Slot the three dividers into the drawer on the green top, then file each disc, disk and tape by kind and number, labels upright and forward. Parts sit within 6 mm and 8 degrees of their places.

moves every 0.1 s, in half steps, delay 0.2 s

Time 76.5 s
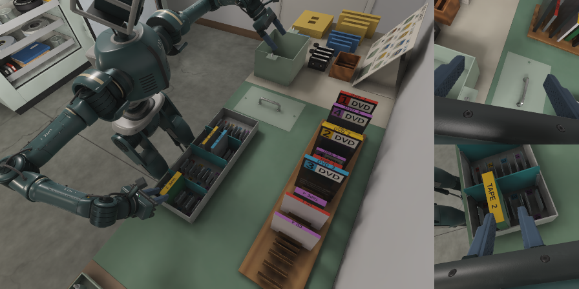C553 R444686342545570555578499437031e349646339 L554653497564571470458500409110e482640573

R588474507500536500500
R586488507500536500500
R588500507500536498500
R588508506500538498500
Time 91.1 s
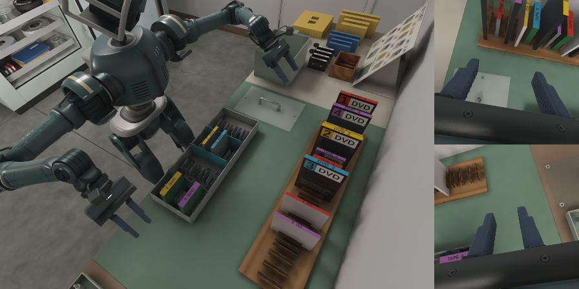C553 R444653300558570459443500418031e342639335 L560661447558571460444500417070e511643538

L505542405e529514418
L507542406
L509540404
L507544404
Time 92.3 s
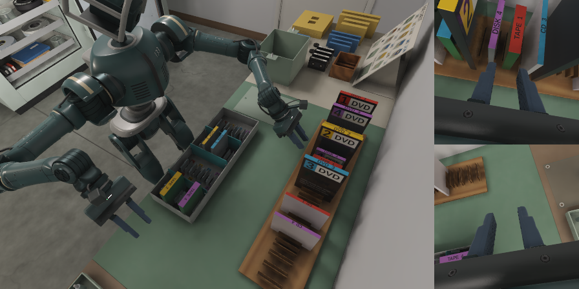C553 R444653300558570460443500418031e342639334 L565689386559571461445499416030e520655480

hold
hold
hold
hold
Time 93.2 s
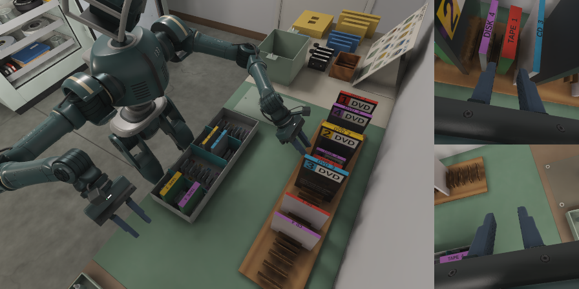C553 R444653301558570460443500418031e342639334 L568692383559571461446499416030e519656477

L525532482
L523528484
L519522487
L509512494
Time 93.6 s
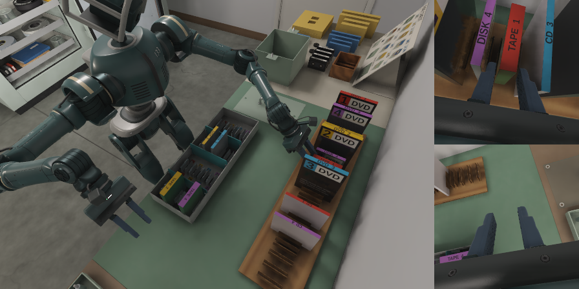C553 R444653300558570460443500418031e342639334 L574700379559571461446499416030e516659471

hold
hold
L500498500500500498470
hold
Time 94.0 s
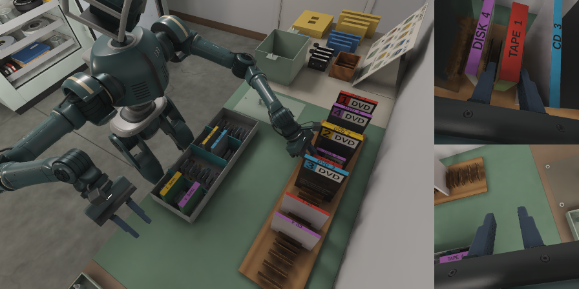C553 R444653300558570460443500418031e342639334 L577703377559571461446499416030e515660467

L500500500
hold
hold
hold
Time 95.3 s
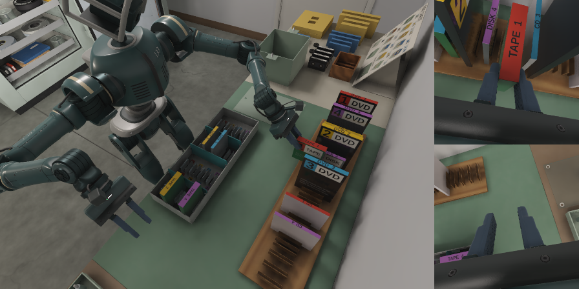C553 R445653300559570460443500418031e342639335 L560687388559570461445499416021e521655484

L401472511500526500500
L406476493500532500500
L410480478500536500500
L413482472500536500500
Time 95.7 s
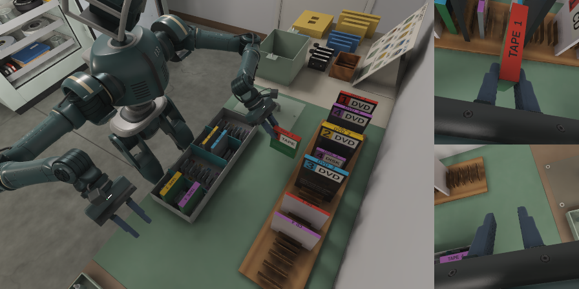C553 R444653301558570460443500418031e342639335 L539681394555570454437499423021e522653492

L413482474498536500500
L415480475498538500500
L415480475500538500500e499490482
L413482474500536500500e500484478
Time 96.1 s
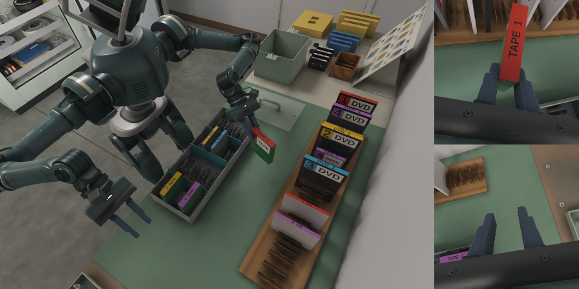C553 R444653300558570460443500418031e342639335 L519677389540570441418499443021e522652491

L413484476498536500500
L413482476498538500500
L414480479500536500500
L414480479500536500500
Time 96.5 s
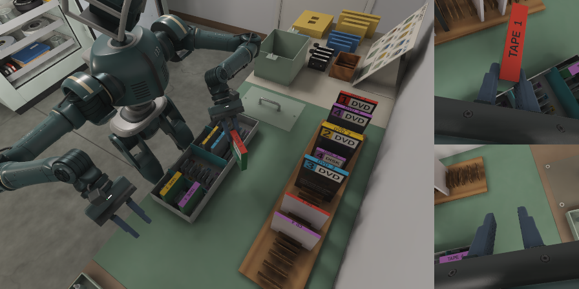C553 R444653300558570460443500418031e342639335 L500673383522570432405499468021e522650486

L414482479498536500500
L414482479498536500500
L414482479498538500500
L414482479498538500500
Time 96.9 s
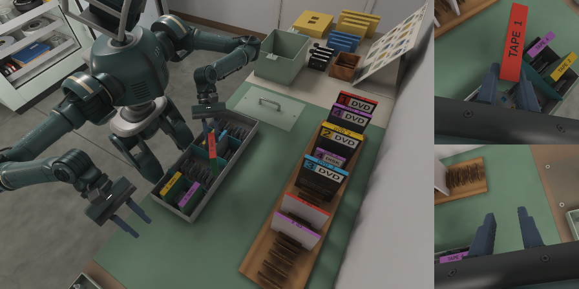C553 R444653300558570460443500418031e342639335 L481669378503570429400499496021e520648478

L416482481500536500500
L414482481500536500500
L416486481498536500500
L418506483498536500500
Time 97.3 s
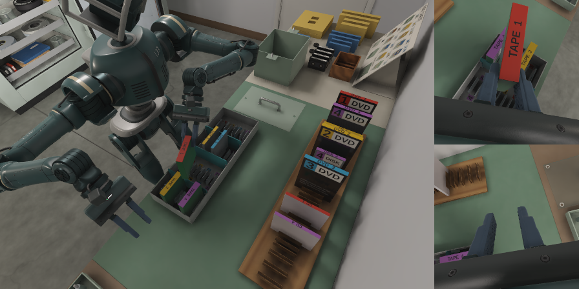C553 R444653300558570460443500418031e342639335 L462665373482570431403500525021e517647467

L424532484500532502500e478516464
L449562489500522502500
L476578496498510500500
L494568501
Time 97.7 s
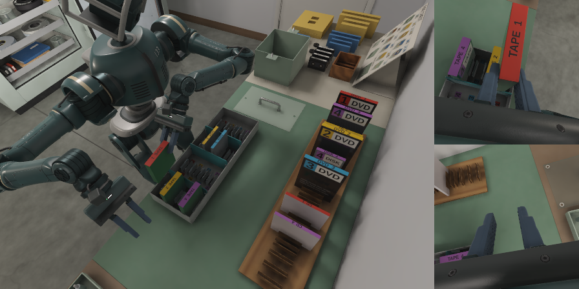C553 R444653300558570460443500418031e342639335 L444667368464570438413500549021e511648457

L500546502
L500522502
L500506500
hold
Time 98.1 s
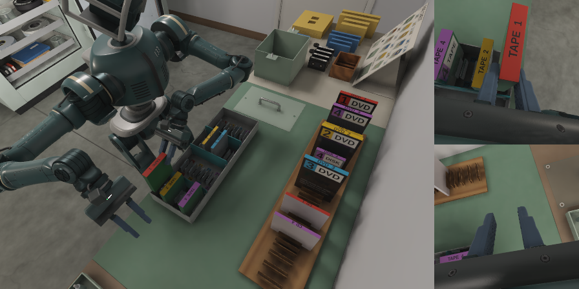C553 R444653301558570460443500418031e342639335 L441681368462570439415500553021e510656457

hold
L500508502
L500518502
L500520500500500502500
L500516500
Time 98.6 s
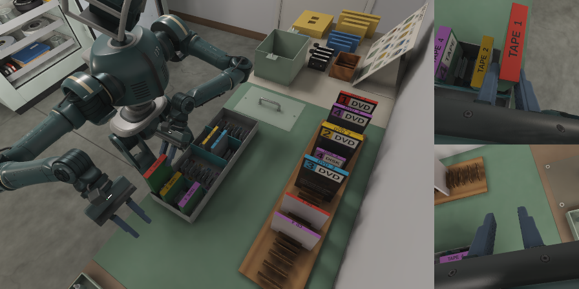C553 R444653300558570460443500418031e342639335 L441683368462570439415500553021e510657457

L502518502
L503520505
L503520505
L502522502
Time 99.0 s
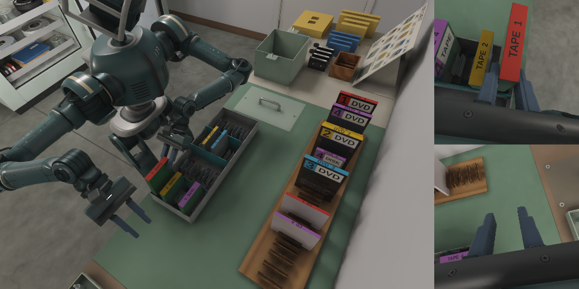C553 R444653300558570460443500418031e342639335 L441688368462570439415500553021e510659458

L500526500
L498530498
L498530498
L500532500
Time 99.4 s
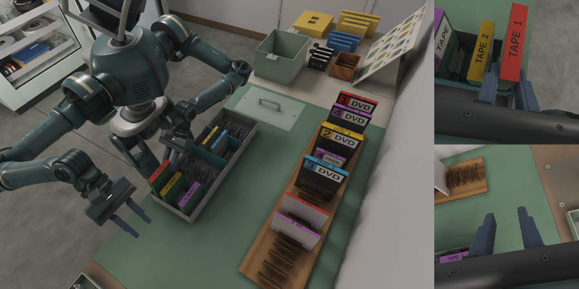C553 R444653300558570460443500418031e342639335 L442693368462570439415500553021e510663459

L500534502
L500534500
L500524500
L500512500
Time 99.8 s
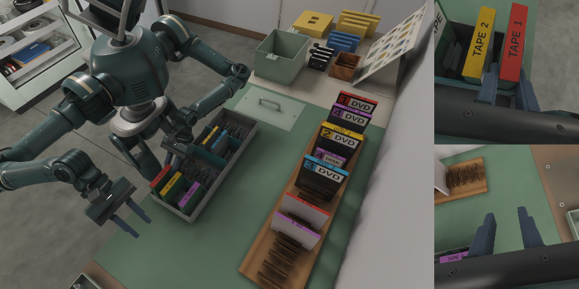C553 R444653300558570460443500418031e342639335 L441700368462570439415500553021e509667460

hold
hold
L502502500500500500510
L500502500500500500506
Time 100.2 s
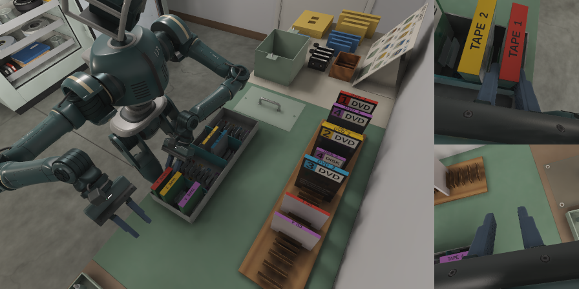C553 R444653301558570460443500418031e342639335 L441704368462569439415500553021e508669461

hold
L500500500
L502498502
L508484514
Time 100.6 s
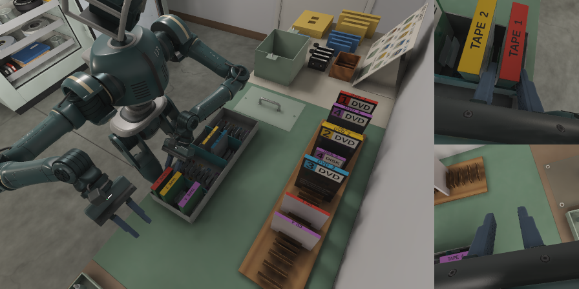C553 R444653301558570460443500418031e342639335 L441704368462569439415500553027e508669461

L520468526
L536450535500496500500
L554440540500490500500
L573442533500480500500e535458553
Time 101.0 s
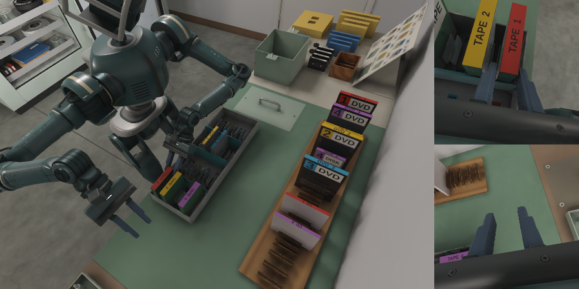C553 R444653300558570460443500418031e342639335 L444701371462569439415500553027e510667464

L588452522502472500500
L598462517502468500500
L604472518500466500500
L606482519500466500500
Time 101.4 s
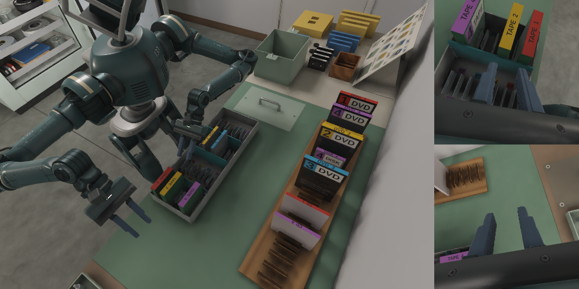C553 R444653301558570460443500418031e342639335 L459688379471570434408500540027e518659475

L606488519500466500500
L606494519500466500500
L606502521500464500500
L608504521500464498500
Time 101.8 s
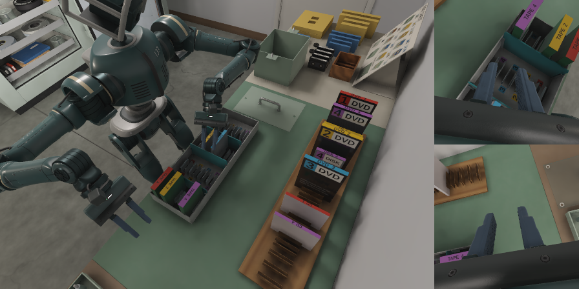C553 R444653301558570460443500418031e342639335 L482684383489569429401500515027e521657489

L610506523500464498500e503490543
L608508523500464500500
L608508523500464500500
L608508523500464500500
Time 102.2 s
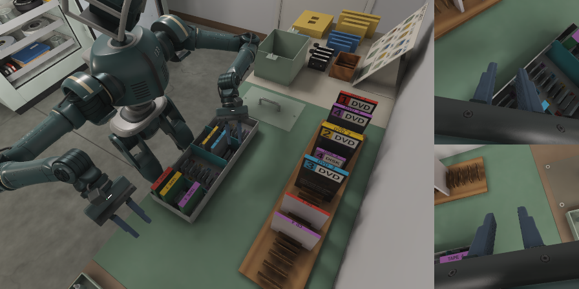C553 R444653301558570460443500418031e342639335 L506684389508570429401500488027e521656499

L608506523500464500500
L607508525502466500500
L607508525500464500500
L607508525500464500500
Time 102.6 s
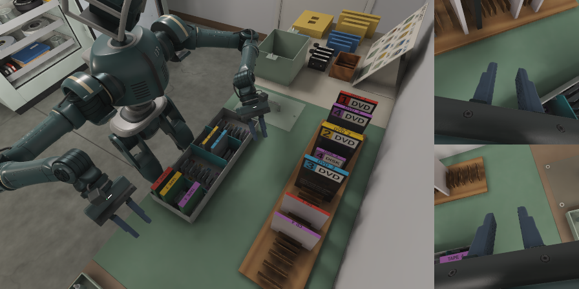C553 R444653301558570460443500418031e342639335 L530686395527570434408499461027e521656505

L607506527500464498500e501496494
L605506527500464498500e502494488
L605506525500464500500e503494484
L599506524500466500500
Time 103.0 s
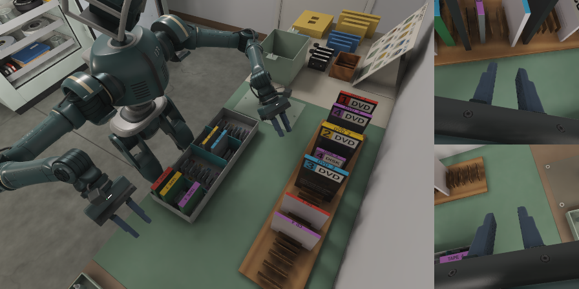C553 R444653301558570460443500418031e342639335 L554688401544570444422499438027e521656506

L589506524500470498500
L568504518500478498500
L543502510500484500500
L521500506
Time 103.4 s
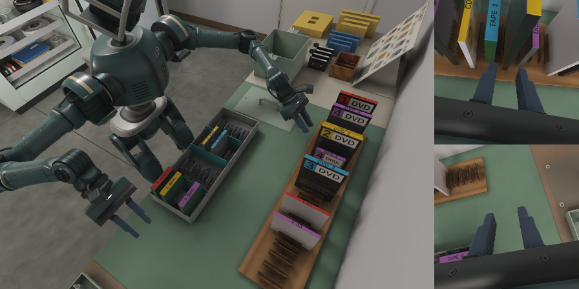C553 R444653300558570460443500418031e342639335 L576689407556570457440499420027e521655502

hold
hold
hold
L510512492
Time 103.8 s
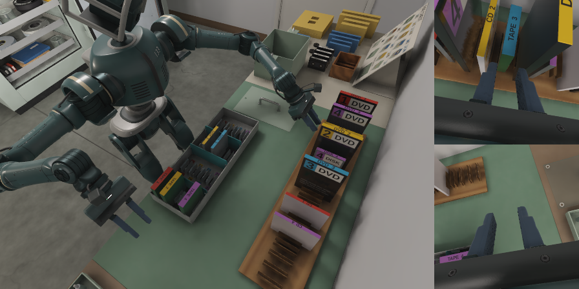C553 R444653301558570460443500418031e342639335 L581690409559570461446499416027e521655500

L521526485
L525534482
L528534481
L528534481
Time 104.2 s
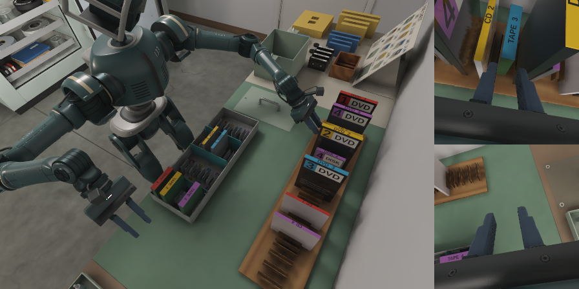C553 R444653300558570460443500418031e342639335 L585693407559571461446499416027e521656497

L528534481
L523528484
L516520489
L509510494
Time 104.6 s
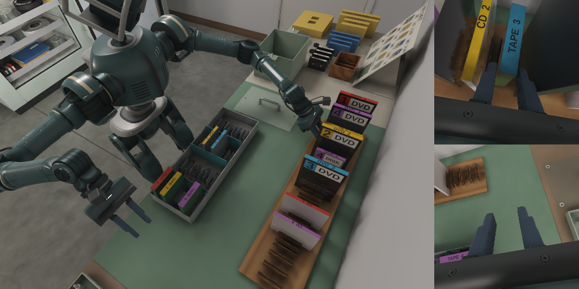C553 R444653300558570460443500418031e342639335 L591701403559571461446499416027e520659489

L504504499
hold
L500500500500500498473
hold
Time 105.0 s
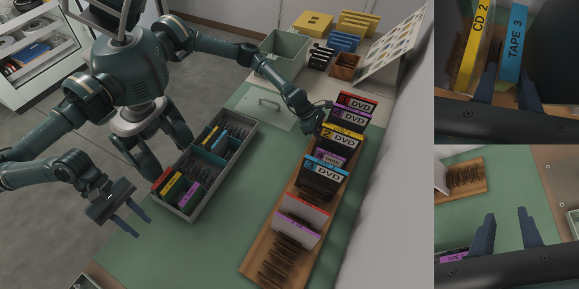C553 R444653301558570460443500418031e342639335 L593703402559571461446499416027e520660486

hold
hold
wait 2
L495480505
L486458510
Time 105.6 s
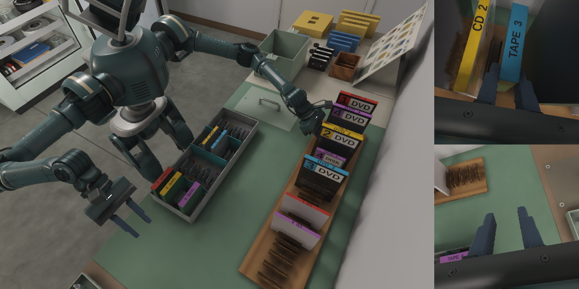C553 R444653301558570460443500418031e342639335 L593703401560570461446499416021e520660486

L466440522498500500500
L445440537
L430452551
L420468553
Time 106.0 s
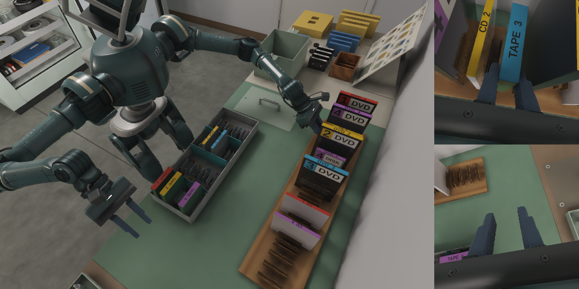C553 R444653300558570460443500418031e342639335 L587694405560570461446499416021e521657492

L414476552500502500500e495488574
L411478545500506500500e492488566
L405478522500514500500e494490548
L401480495500522502500
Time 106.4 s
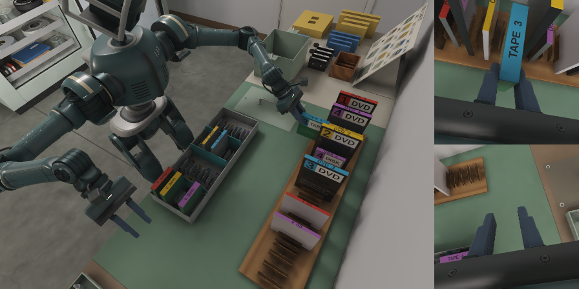C553 R445653300559570460443500418031e342639335 L569687416559570460445499417021e521655509

L406480469500530500500
L413482452500536500500
L416484447500536500500
L416484445500536500500
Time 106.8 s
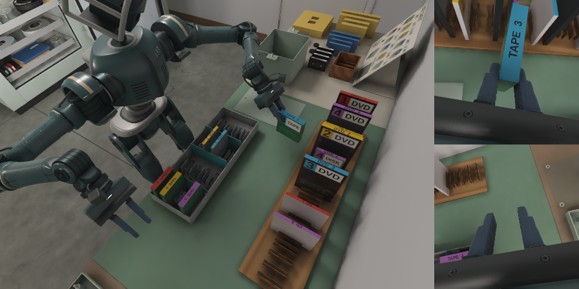C553 R444653300558570460443500418031e342639335 L548682413551570450430500428021e520653515

L416484447500536500500e506494467
L416484449498536500500e506492468
L416484449498536500500e505494462
L418484449500536500500e504498456
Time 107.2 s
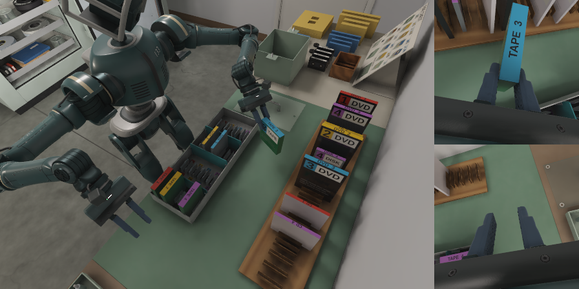C553 R445653300558570460443500418031e342639335 L530679401535570438413500450021e521653508

L418484449500536500500e502496452
L418484449498536500500e500498451
L417484451498536500500e498494445
L417484451498536500500e497494447
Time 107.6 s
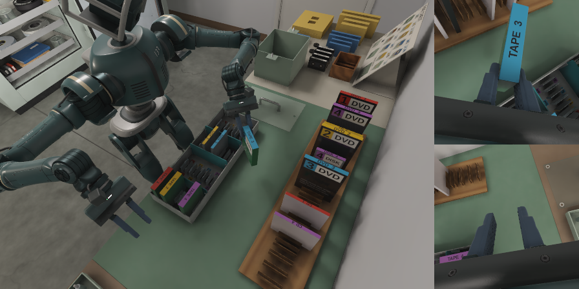C553 R444653300558570460443500418031e342639335 L512676389517570431403500476021e522652499

L417484453498536500500e494492442
L417484453500534500500
L417484453500534500500
L417484453498536500500
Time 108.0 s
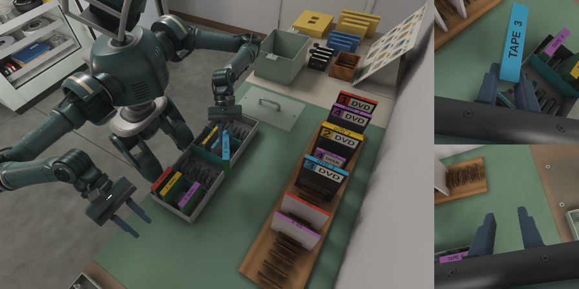C553 R444653300558570460443500418031e342639335 L493673377497570429400500504021e522650486

L417484453498536500500
L419486453500534502500
L417494455500536502500
L422508458498534500500
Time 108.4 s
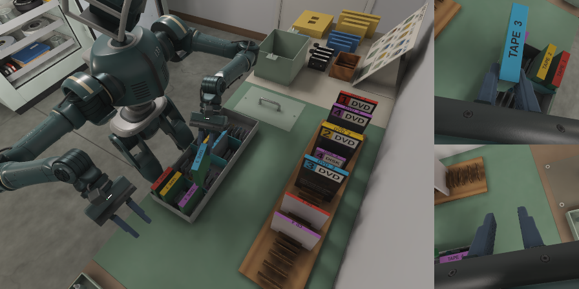C553 R444653301558570459443500418031e342639335 L475669366478570432405500531021e518649471

L439538467498526500500
L459562479498516500500
L481560491498508502500
L494542497
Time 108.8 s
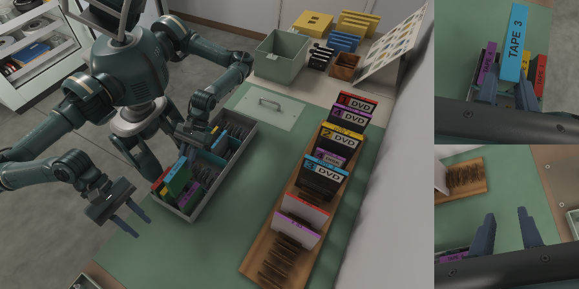C553 R444653300558570460443500418031e342639334 L460675357463570439414500551021e512651458

L500520500500500500500
hold
hold
L502508500
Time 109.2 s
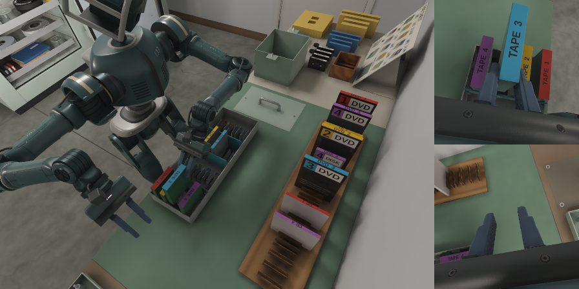C553 R444653300558570460443500418031e342639335 L458683357462570439415500553021e510657457

L500518500
L500520500
L500516502
L503518505
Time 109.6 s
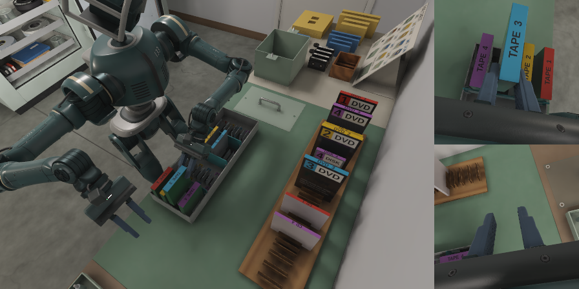C553 R444653300558570460443500418031e342639335 L458685356462570439415500553021e510658457

L503520505
L502520502
L500522502
L500526500
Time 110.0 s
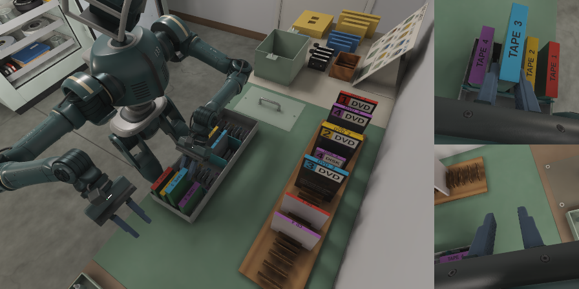C553 R444653300558570460443500418031e342639335 L459690357462570439415500553021e510660458

L500532500
L498532500
L498530500
L500532500
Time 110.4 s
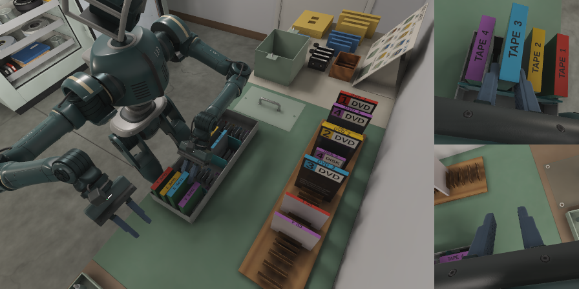C553 R444653300558570460443500418031e342639335 L459696357462570440415500553021e509664459

L500534500
L500524500
L500512500
hold
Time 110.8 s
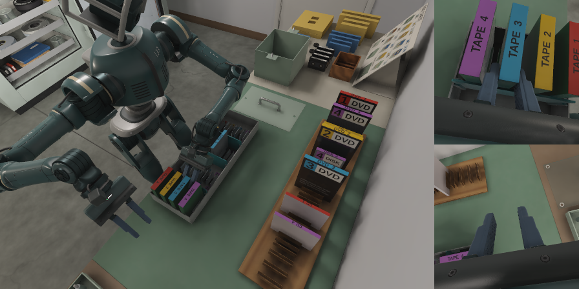C553 R444653300558570460443500418031e342639335 L459704357462570439415500553021e508668459

hold
L500504500500500500510
L500504500500500500505
L500502500
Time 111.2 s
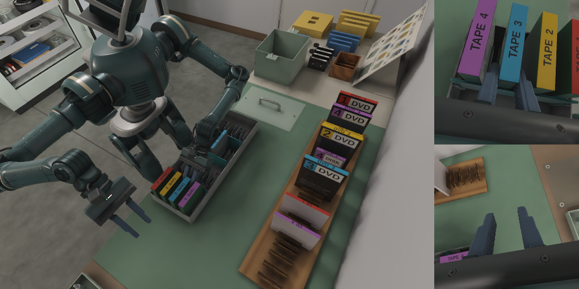C553 R444653301558570460443500418031e342639335 L459704357462570439415500553021e508668459

hold
L502496502
L508484512
L518470525
L537460541500494500500
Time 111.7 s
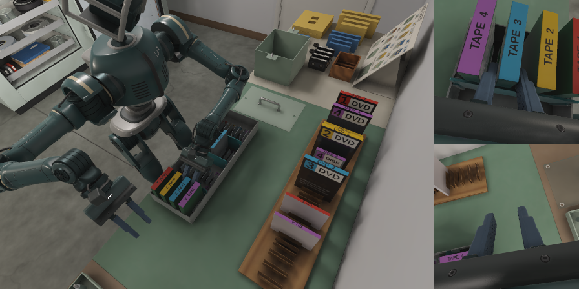C553 R444653300558570460443500418031e342639335 L459704357462570439415500553026e508668460

L558454551500488500500
L578464550502480500500
L590482544502474500500
L594488541500470500500e524484569
